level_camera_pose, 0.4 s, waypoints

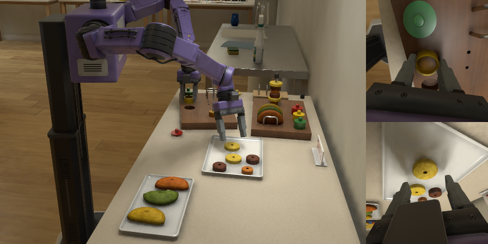R 177 592 1296, 17 91 -39, 92 0 40, 70. L 29 596 1709, 1 100 4, 96 0 -28, 44. Base. Camera 649, 0 39 92, 100 -1 0
R544648574517591461592500540070 L507649677501600504596500472044 B500500500

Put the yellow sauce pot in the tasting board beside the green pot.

L507649677501600504596500472041
